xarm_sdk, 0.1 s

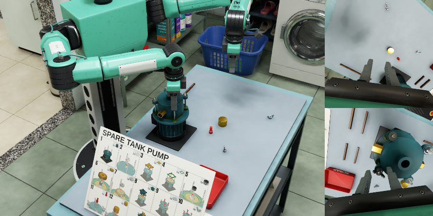R 585 -5 218, -1 0 -100, -81 59 1, 38. L 574 293 260, 0 0 -100, 73 -69 0, 30. Base. Camera 1564 -676 1123, -67 42 -61, 56 83 -4
right.set_servo_cartesian([585.2, -4.9, 218.4, 179.5, -0.5, -126.1])
right.set_gripper_position(294)
left.set_servo_cartesian([574.0, 292.6, 259.8, -179.9, -0.2, 46.6])
left.set_gripper_position(232)
base.move(0.0, 0.0, 0.0)

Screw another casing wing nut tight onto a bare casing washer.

right.set_servo_cartesian([585.2, -5.0, 218.1, 179.7, -0.5, -123.8])
left.set_servo_cartesian([573.8, 292.6, 259.8, -179.9, -0.3, 46.6])
